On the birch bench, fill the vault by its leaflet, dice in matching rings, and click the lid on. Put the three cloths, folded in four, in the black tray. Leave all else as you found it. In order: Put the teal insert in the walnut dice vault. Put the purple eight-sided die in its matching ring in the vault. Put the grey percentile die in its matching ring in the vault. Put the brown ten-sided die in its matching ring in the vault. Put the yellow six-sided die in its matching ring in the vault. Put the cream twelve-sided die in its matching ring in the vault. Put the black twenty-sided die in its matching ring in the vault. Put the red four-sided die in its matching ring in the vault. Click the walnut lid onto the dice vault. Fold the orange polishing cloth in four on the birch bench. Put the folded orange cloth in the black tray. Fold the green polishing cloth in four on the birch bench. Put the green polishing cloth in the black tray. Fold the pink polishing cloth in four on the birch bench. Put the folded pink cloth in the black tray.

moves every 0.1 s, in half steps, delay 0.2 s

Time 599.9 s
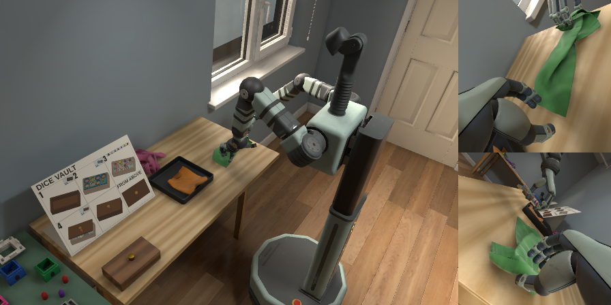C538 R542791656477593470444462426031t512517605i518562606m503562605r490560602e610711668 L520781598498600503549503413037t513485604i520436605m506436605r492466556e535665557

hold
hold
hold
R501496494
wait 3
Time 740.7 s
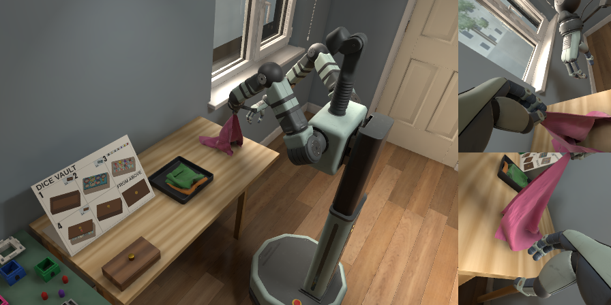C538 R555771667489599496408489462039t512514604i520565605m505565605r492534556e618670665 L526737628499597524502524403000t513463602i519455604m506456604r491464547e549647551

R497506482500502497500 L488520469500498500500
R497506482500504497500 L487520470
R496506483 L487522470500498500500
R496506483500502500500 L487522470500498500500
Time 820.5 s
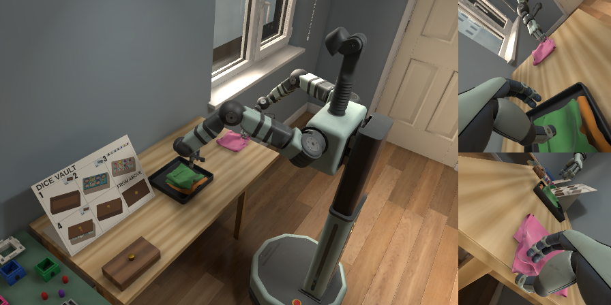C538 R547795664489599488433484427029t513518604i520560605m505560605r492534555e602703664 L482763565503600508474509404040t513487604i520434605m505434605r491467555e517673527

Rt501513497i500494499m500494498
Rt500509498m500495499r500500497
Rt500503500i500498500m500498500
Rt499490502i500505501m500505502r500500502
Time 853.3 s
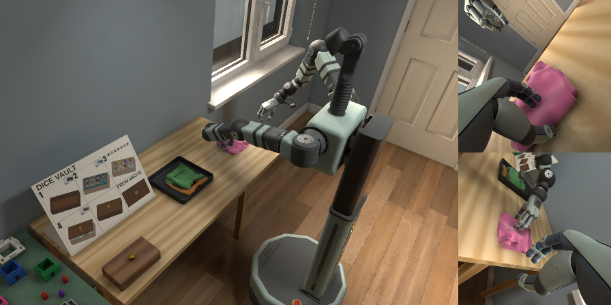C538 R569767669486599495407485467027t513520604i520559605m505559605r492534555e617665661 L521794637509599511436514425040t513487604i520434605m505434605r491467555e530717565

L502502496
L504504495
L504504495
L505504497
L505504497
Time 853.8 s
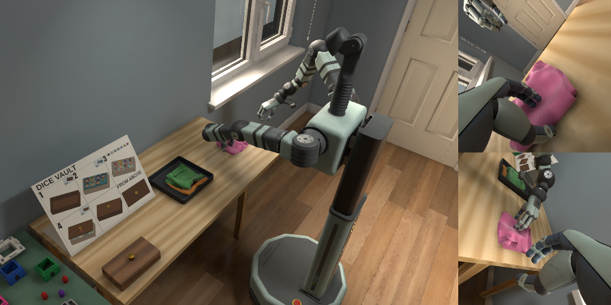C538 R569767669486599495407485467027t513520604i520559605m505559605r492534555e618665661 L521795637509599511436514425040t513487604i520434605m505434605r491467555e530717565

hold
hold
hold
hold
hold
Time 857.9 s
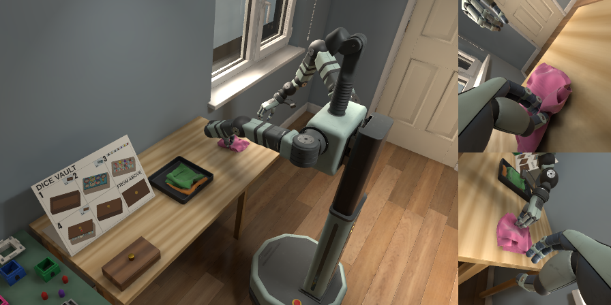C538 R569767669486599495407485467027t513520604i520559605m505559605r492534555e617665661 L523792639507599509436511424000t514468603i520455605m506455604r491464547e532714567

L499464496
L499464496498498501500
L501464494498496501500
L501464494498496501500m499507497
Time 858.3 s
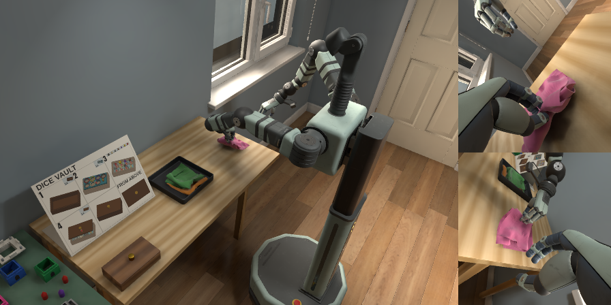C538 R569767669486599495407485467027t513520604i520559605m505559605r492534555e618664661 L523785638506600508438510422000t514468603i520455605m506455604r491464547e532704568

L498464494498496501500
L497466495498496501500
L495466493498496501500
L497466492498496501500
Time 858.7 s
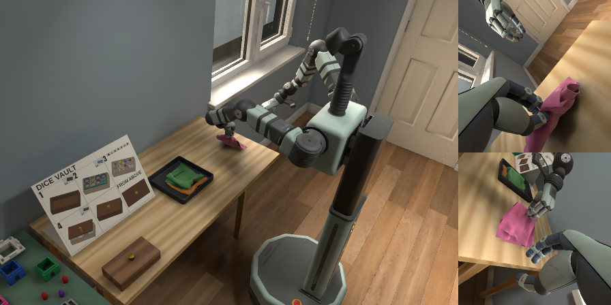C538 R569767669486599495407485467027t513520604i520559605m505559605r492534555e618664661 L523778638505600506440508420000t514468603i520455605m506455605r491464547e532696569

L496466491498494501500
L494466492500494500500
L493466490500494500500
L492468489500494500500
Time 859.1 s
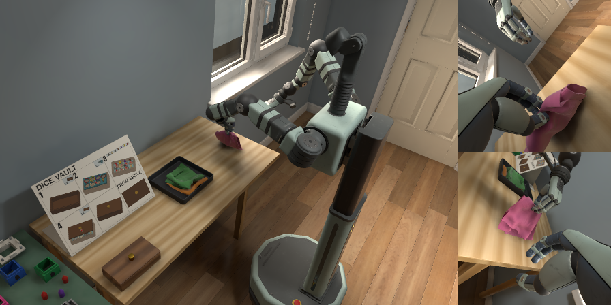C538 R569767669486599495407485467027t513520604i520559605m505559605r492534555e617665661 L521771637504600505443507418000t514468604i520455605m506455605r491464547e534688569

L491468487498492501500
L489468488498492501500
L489468488500492500500
L489470488500492500500
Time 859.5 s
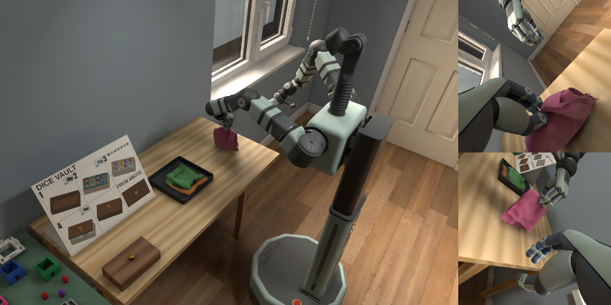C538 R569767669486599495407485467027t513520604i520559605m505559605r492534555e617665661 L519764635503600505447506415000t514468604i520455605m506455605r491464547e534682567

L489470488500492500500
L489468488500492500500
L489468488498492501500
L489470488498492501500
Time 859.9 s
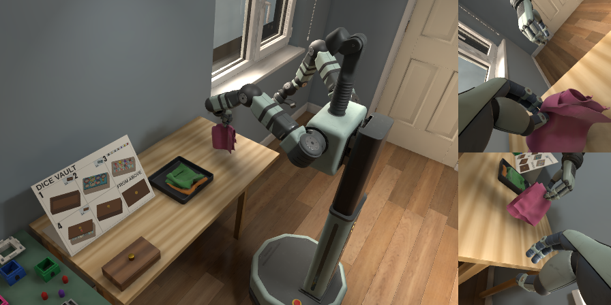C538 R569767669486599495407485467027t513520604i520559605m505559605r492534555e617665661 L517758634503600505452506412000t514468604i520455605m506455605r491464547e535676565

L492474489500494500500
L496482491
L498490494500498500500
hold
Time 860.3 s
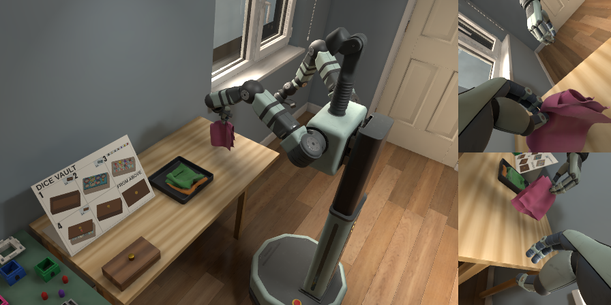C538 R569767669486599495407485467027t513520604i520559605m505559605r492534555e618665661 L514752632502600505457505410000t514468604i520455605m506455605r491464547e536671563

hold
hold
hold
hold
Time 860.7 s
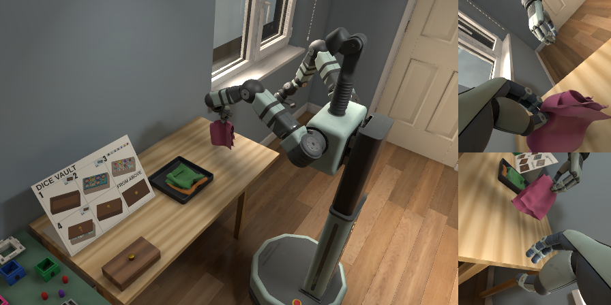C538 R569767669486599495407485467027t513520604i520559605m505559605r492534555e618665661 L514752632502600504458505410000t514468604i520455605m506455605r491464547e536670563

hold
L500500497
hold
hold
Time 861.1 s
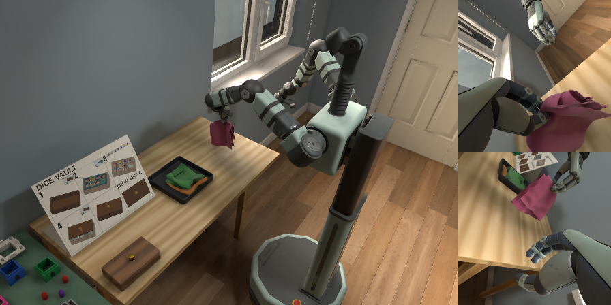C538 R569767669486599495407485467027t513520604i520559605m505559605r492534555e618665661 L514752632502600504457505410000t514468604i520455605m506455605r491464547e536670563

L500498497
hold
hold
hold
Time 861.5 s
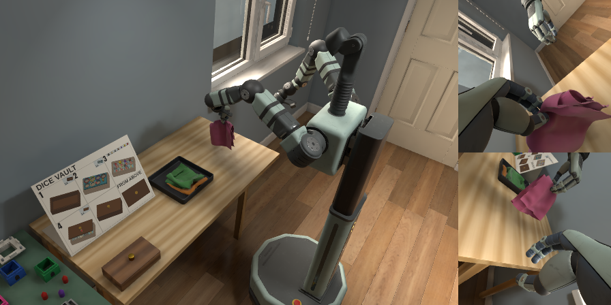C538 R569767669486599495407485467027t513520604i520559605m505559605r492534555e618665661 L514752632502600504457505410000t514468604i520455605m506455605r491464547e536670563

hold
hold
hold
hold
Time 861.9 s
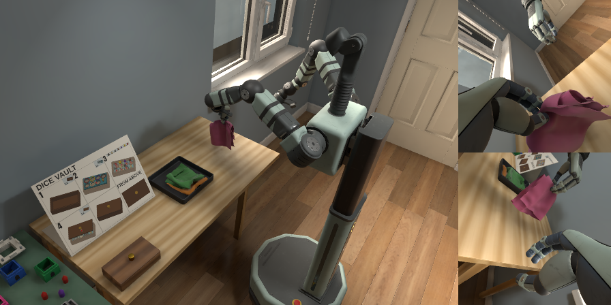C538 R569767669486599495407485467027t513520604i520559605m505559605r492534555e618665661 L514752632502600504457505410000t514468604i520455605m506455605r491464547e536670563

hold
L495496493501496502500
L489496488501494502500
L483494483500490500500
L478492479500486500500
L477490477500486500500
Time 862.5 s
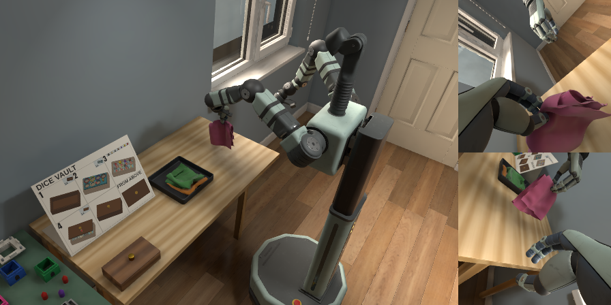C538 R569767669486599495407485467027t513520604i520559605m505559605r492534555e618665661 L513752631502600505459505409000t514468604i520455605m506455605r491464547e536670562

L477492477502486499500
L477490477502486499500
L477492477500486500500
L478492479500484500500
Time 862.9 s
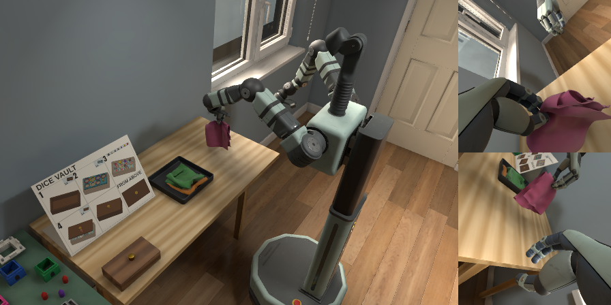C538 R569767669486599495407485467027t513520604i520559605m505559605r492534555e617665661 L508750627502600505469505405000t514468604i520455605m506455605r491464547e535667559

L478492479500484500500
L478490479501486502500
L478490479501486502500
L477492477500486500500
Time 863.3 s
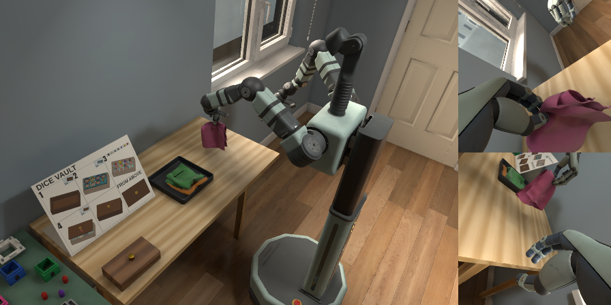C538 R569767669486599495407485467027t513520604i520559605m505559605r492534555e618665661 L503749623501600505480505402000t514468604i520455605m506455605r491464547e535665557

L475492478500486500500
L478492479500486500500
L478492479500486500500
L478492479500486500500
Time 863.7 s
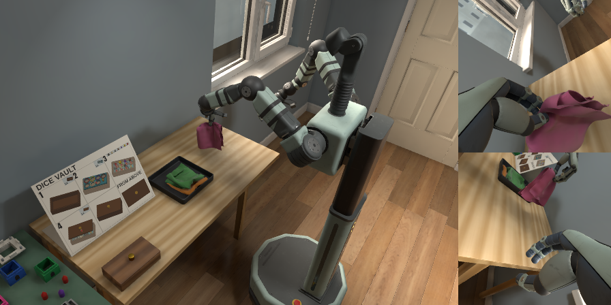C538 R569767669486599495407485467027t513520604i520559605m505559605r492534555e618665661 L497747619500600505490505401000t513468604i520455605m506455605r491464547e534662554

L475490478500484500500
L476490480501484502500
L478492479501486502500
L479494478500486500500
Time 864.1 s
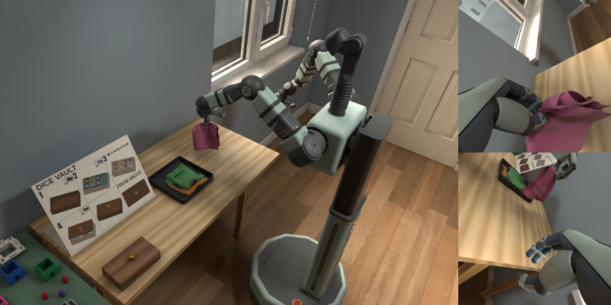C538 R569767669486599495407485467027t513520604i520559605m505559605r492534555e618665661 L492746615500600505501505400000t513468604i520455605m506455605r491464547e534661552

L478492479500486500500
L478492479500486500500
L478494479500486500500
L479496478502486499500
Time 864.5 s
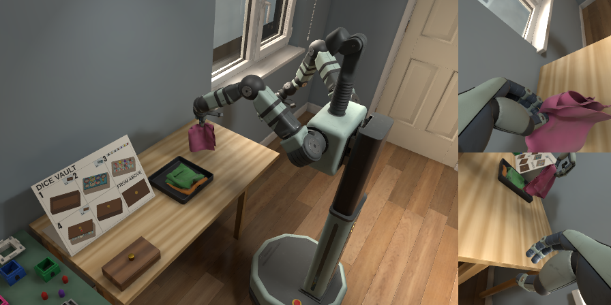C538 R569767669486599495407485467027t513520604i520559605m505559605r492534555e618665661 L487745611499600505511505401000t513468604i520455605m506455605r491464547e534659550

L481496479502486499500
L481498479501484502500
L481498479501484502500
L481498479500486500500
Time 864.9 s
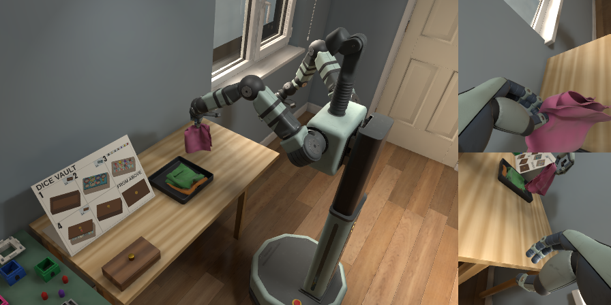C538 R569767669486599495407485467027t513520604i520559605m505559605r492534555e618665661 L483744607499600506521506403000t513468604i520455605m506455605r491464547e533658547

L481498479500486500500
L481500479500486500500
L482500478501486502500
L482500478501486502500
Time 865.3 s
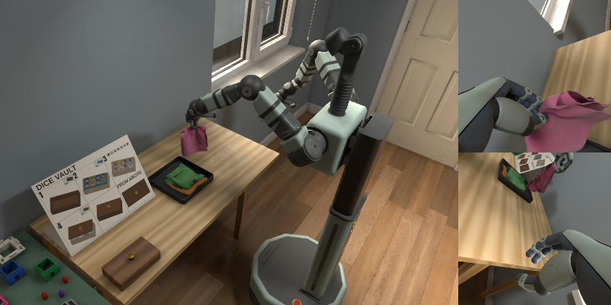C538 R569767669486599495407485467027t513520604i520559605m505559605r492534555e618665661 L478744603498600506532506406000t513468604i520455605m506455605r491464547e533658546

L483498480500486500500
L481498479500484500500
L481498479500484500500
L481500479500486500500
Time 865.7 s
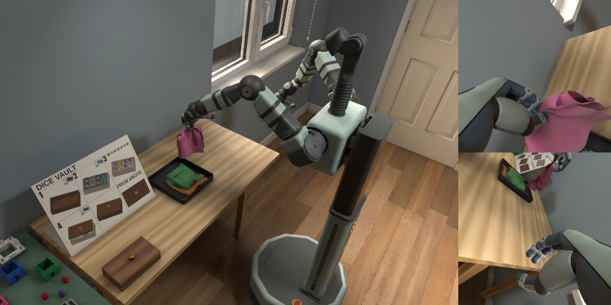C538 R569767669486599495407485467027t513520604i520559605m505559605r492534555e618665661 L474744599497600506542506409000t513468604i520455605m506455605r491464547e533657545

L481500479501486502500
L481500479501486502500
L482498478500486500500
L483500480500486500500
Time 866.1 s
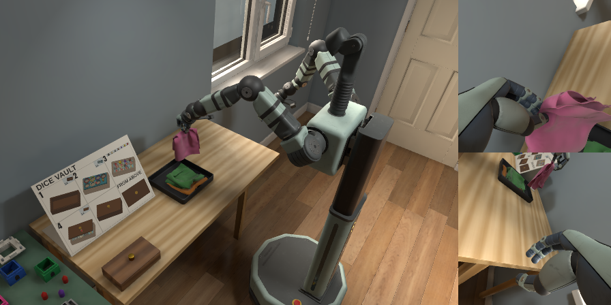C538 R569767669486599495407485467027t513520604i520559605m505559605r492534555e618665661 L469744595496600506552507415000t513468604i520455605m506455605r491464547e532657544

L482500481500486500500
L481500479500484500500
L481498479501484502500
L482498478501486502500
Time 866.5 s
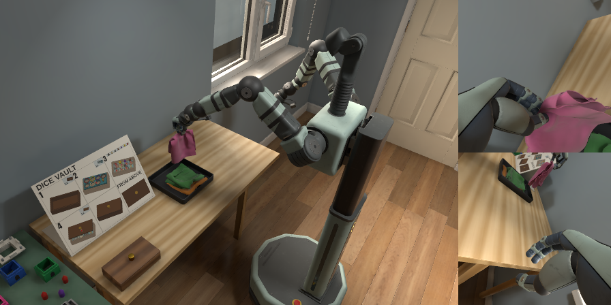C538 R569767669486599495407485467027t513520604i520559605m505559605r492534555e618665661 L465744592496600505560507420000t513468604i520455605m506455605r491464547e532657543

L483500480503486500500
L482502481502486499500
L482506481500486500500
L485506482501486502500
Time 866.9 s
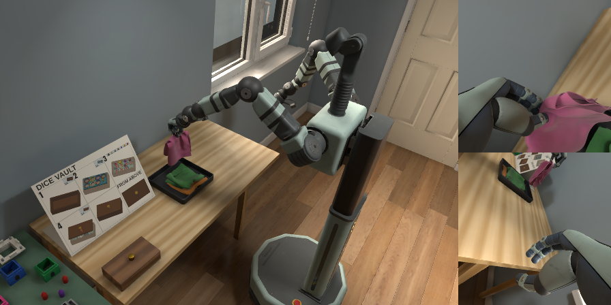C538 R569767669486599495407485467027t513520604i520559605m505559605r492534555e618665661 L461744588495600506569508428000t513468603i520455605m506455605r491464547e531657542

L486508483501486502500
L486512483501486502500
L487516485501486502500
L492516489501488502500
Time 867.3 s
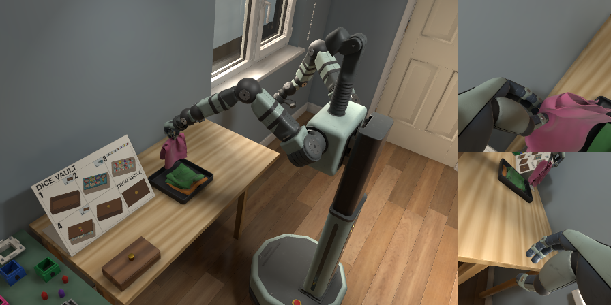C538 R569767669486599495407485467027t513520604i520559605m505559605r492534555e617665661 L457746584494600506576508435000t513468603i520455605m506455605r491464547e530658541

L494510492501492502500
L499504496
hold
hold
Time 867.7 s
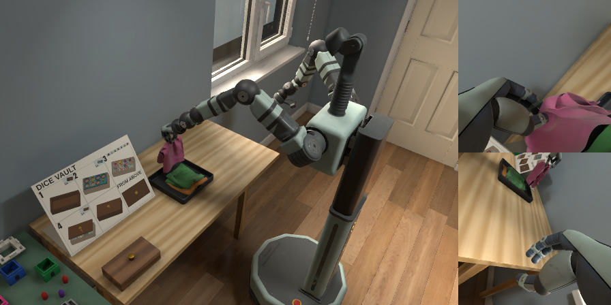C538 R569767669486599495407485467027t513520604i520559605m505559605r492534555e618665661 L454749582493600506581509442000t513468603i520455605m506455605r491464547e529660542

hold
hold
hold
hold
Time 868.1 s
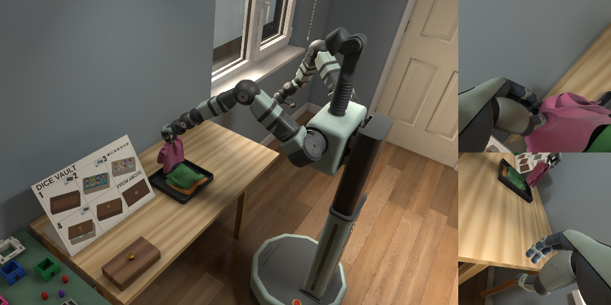C538 R569767669486599495407485467027t513520604i520559605m505559605r492534555e618665661 L454750582492600506581510442000t513468603i520455605m506455605r491464547e529660542

hold
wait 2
L498502501
L495504503
L493508505500498500500
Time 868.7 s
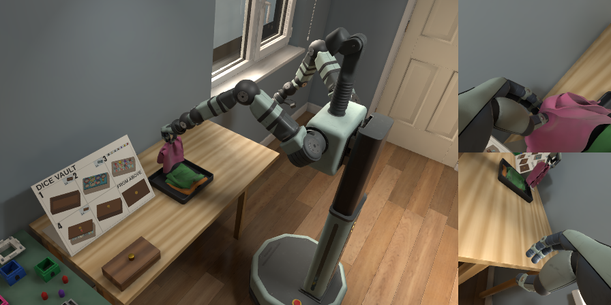C538 R569767669486599495407485467027t513520604i520559605m505559605r492534555e618665661 L454750582492600506581510442000t513468603i520455605m506455605r491464547e529660542

L492510506m499508496
L495512503
L498512501i498508497
L502512496501500502500
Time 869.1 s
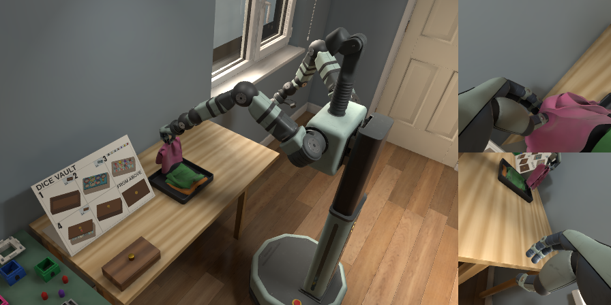C538 R569767669486599495407485467027t513520604i520559605m505559605r492534555e618665661 L452752583492600505581509443000t513468603i520455605m506455605r491464547e528663543

L507512493502500503500
L513510491t501485494
L516508489502500503500
L518506487
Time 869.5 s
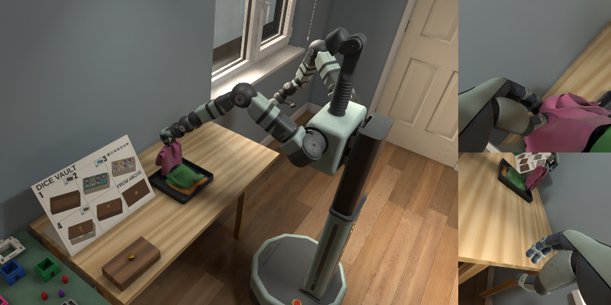C538 R569767669486599495407485467027t513520604i520559605m505559605r492534555e618665661 L453755583491599506581511443000t513468604i520455605m506455605r491464547e527664543

L517506486501500502500
L515506487501500502500
L516506489501500502500
L516508489502500503500
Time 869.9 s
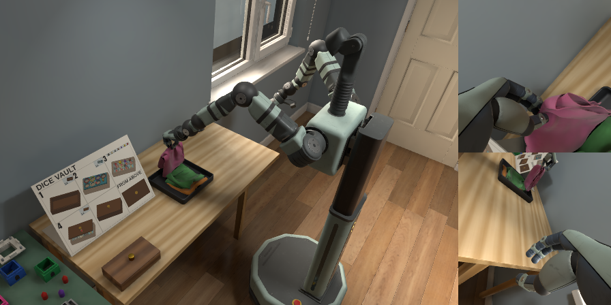C538 R569767669486599495407485467027t513520604i520559605m505559605r492534555e618665661 L456756580490599507581513443000t513468604i520455605m506455605r491464547e528663543

L516510489
L516510489502500503500
L515510490
L514512488502500503500
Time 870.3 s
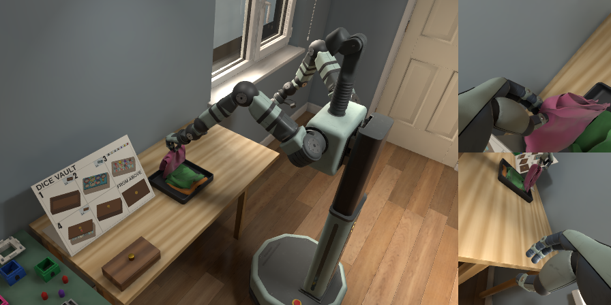C538 R569767669486599495407485467027t513520604i520559605m505559605r492534555e618665661 L459759578488599508581515443000t513468604i520455605m506455605r491464547e528662542

L514512488
L515512490502500503500
L515512490502500503500
L515512490502500503500
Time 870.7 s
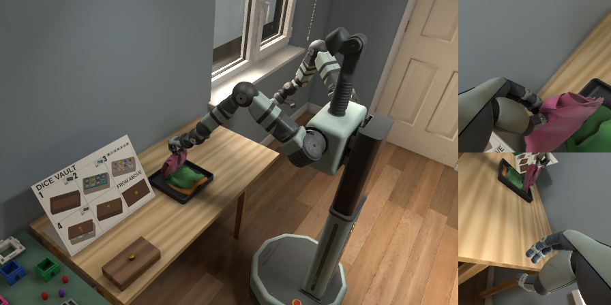C538 R569767669486599495407485467027t513520604i520559605m505559605r492534555e617665661 L462761576486598510580517443000t513468604i520455605m506455605r491464547e528662541

L514512488
L510510490501500502500
L508506494
L505502497501500502500
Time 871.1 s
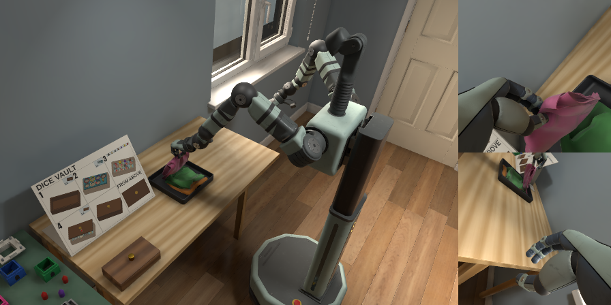C538 R569767669486599495407485467027t513520604i520559605m505559605r492534555e617665661 L464764575484598511580520444000t513468604i520455605m506455605r491464547e527663541

hold
L502500499
hold
L502498499
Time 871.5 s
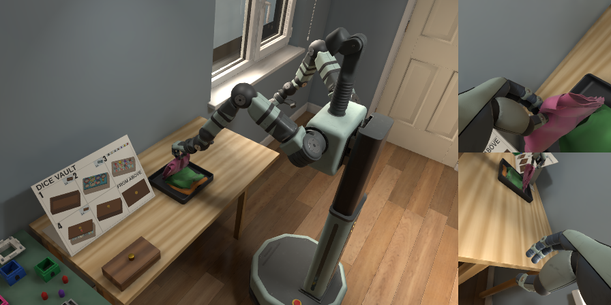C538 R569767669486599495407485467027t513520604i520559605m505559605r492534555e617665661 L465765574483598512580521444000t513468604i520455605m506455605r491464547e527663541

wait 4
L505502497
L509504491503500500500
L514508488504500502500
L516510484503500505500
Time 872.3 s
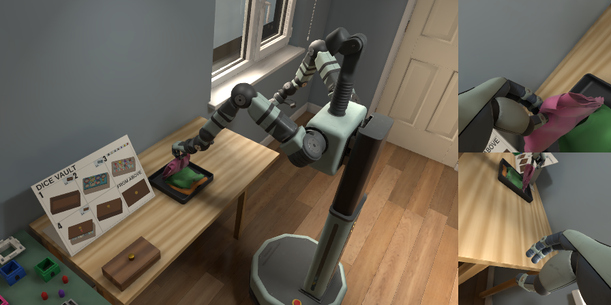C538 R569767669486599495407485467027t513520604i520559605m505559605r492534555e617665661 L466765574483598512580521444000t513468604i520455605m506455605r491464547e527663541

L518512485503500505500
L518512485503500505500
L517512486503500505500
L518512487503500505500
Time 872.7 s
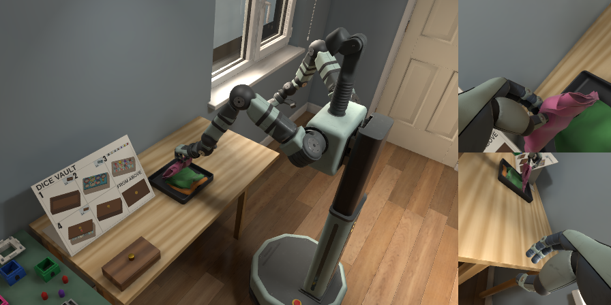C538 R569767669486599495407485467027t513520604i520559605m505559605r492534555e617665661 L469767571480597515579525444000t513468604i520455605m506455605r491464547e525664539

L518514487503500505500
L516516489503502505500
L515516487503502505500
L515516487503500505500
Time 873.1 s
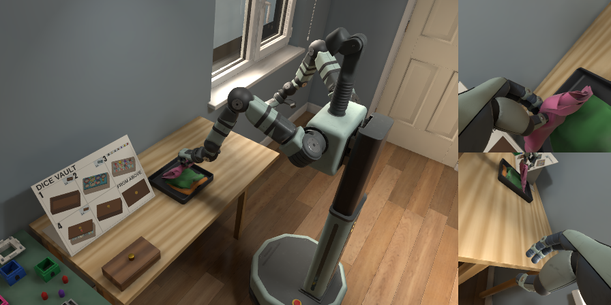C538 R569767669486599495407485467027t513520604i520559605m505559605r492534555e617665661 L472770569476596517578529445000t513468604i520455605m506455605r491464547e524666538

L515516487505500504500
L516514489505500504500
L516516489503500505500
L515516490505500507500
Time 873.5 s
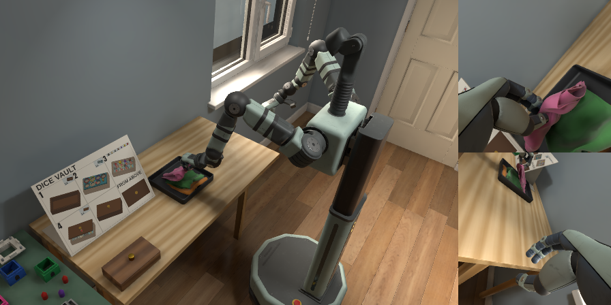C538 R569767669486599495407485467027t513520604i520559605m505559605r492534555e617665661 L475774567474594520577533446000t513468604i520455605m506455605r491464547e521670536

L515518490505500507500
L514518488503500505500
L514518488503500505500
L515518490503500505500
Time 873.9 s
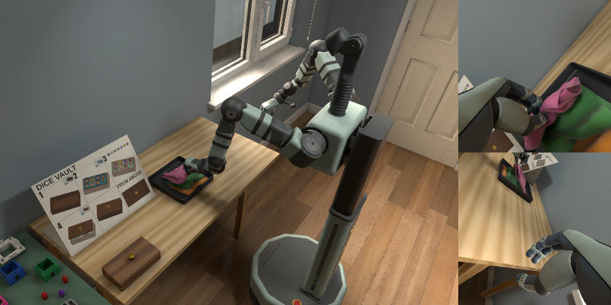C538 R569767669486599495407485467027t513520604i520559605m505559605r492534555e617665661 L477778565469593522576538447000t513468604i521455605m506455605r491464547e518675536

L515518490505500507500
L513518491
L511514492502500503500
L508508494502500503500
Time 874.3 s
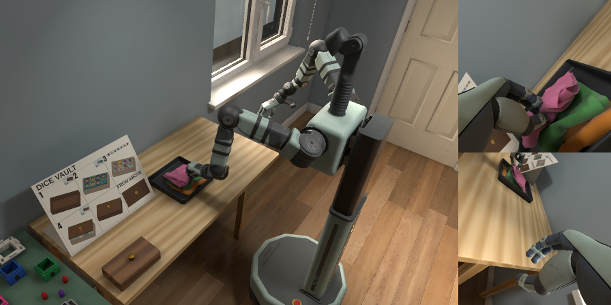C538 R569767669486599495407485467027t513520604i520559605m505559605r492534555e617665661 L480781563466591524574542448000t513468604i521455605m506455605r491464547e516682535

L504504495
hold
hold
hold
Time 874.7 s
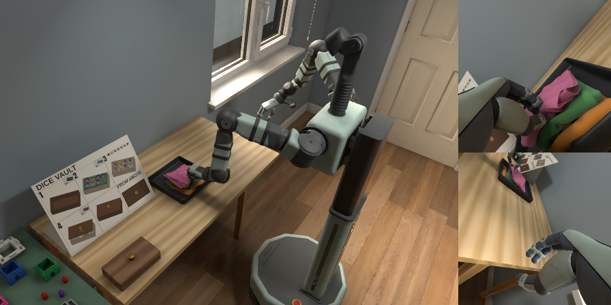C538 R569767669486599495407485467027t513520604i520559605m505559605r492534555e617665661 L481783562465590525574544448000t513468604i521455605m506455605r491464547e515686536

hold
L503500498t501487496i498506498m498506497
Lt500497499i499498500m499498499r500501503
L505500497501502502500t500508500i500490500m499489500r500501504
Lt500512501i500487500m500487500r500502506
L503500498t500513501i500488500m500489500r500501506
Lt500507501i500494500
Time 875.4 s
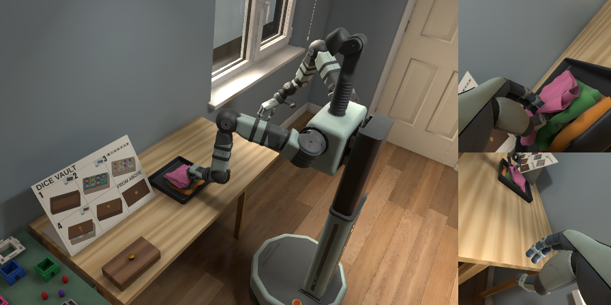C538 R569767669486599495407485467027t513520604i520559605m505559605r492534555e617665661 L481784562464590526573544448009t513471603i520449605m505449605r491465550e515687536

Lm500498500
hold
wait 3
L508488494
L515476490499498498500
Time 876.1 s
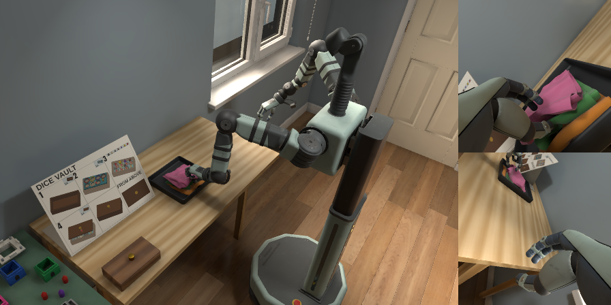C538 R569767669486599495407485467027t513520604i520559605m505559605r492534555e617665661 L481784562464590526573544448027t513481605i520441605m505441605r491466555e515688536

L520466486495498496500
L523458481493500493500
L525454480493500490500
L526456477493500490500
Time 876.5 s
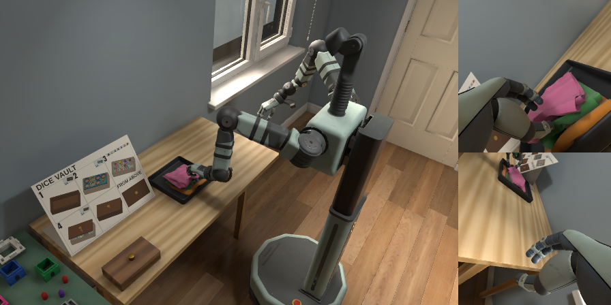C538 R569767669486599495407485467027t513520604i520559605m505559605r492534555e617665661 L483779560465591524574542448027t513481605i520441605m505441605r491466555e516683535

L526458477493500490500
L526458477493500490500
L526458477493500490500
L527458476493500490500
